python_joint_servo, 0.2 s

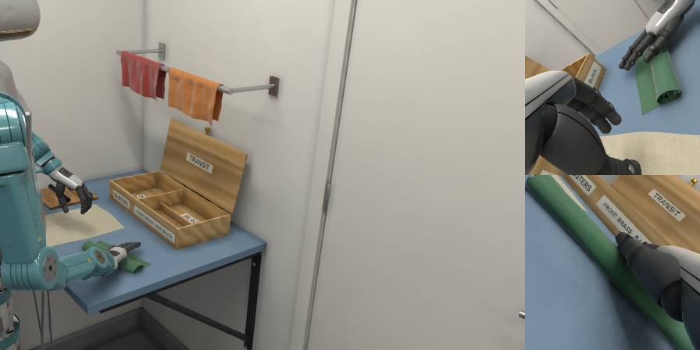R joints 7 11 -54 75 -30 -10 44, 361 46 766, 30 28 -91, 67 62 42, 30, tips 55 104 74, 26 143 97, 4 154 102. L joints -1 80 -53 123 -5 -14 58, 284 280 888, 11 -9 -99, -76 63 -14, 44, tips 15 -17 124, 21 -76 125, 4 -77 126. Torso joints 425. Base. Camera -52 -1382 1675, 49 80 -36, 87 -49 9
right.servo_j([0.128, 0.185, -0.940, 1.303, -0.523, -0.173, 0.760])
right.gripper.move(0.030)
right.move_thumb(0.055, 0.104, 0.074)
right.move_index(0.026, 0.143, 0.097)
right.move_middle(0.004, 0.154, 0.102)
left.servo_j([-0.013, 1.394, -0.917, 2.141, -0.094, -0.240, 1.006])
left.gripper.move(0.044)
left.move_thumb(0.015, -0.017, 0.124)
left.move_index(0.021, -0.076, 0.125)
left.move_middle(0.004, -0.077, 0.126)
torso.move(0.425)
base.move(0.000, 0.000, 0.000)

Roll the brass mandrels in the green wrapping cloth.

right.servo_j([0.124, 0.176, -0.929, 1.286, -0.532, -0.159, 0.758])
right.move_middle(0.004, 0.153, 0.103)
left.gripper.move(0.045)
base.move(0.000, 0.000, -0.001)
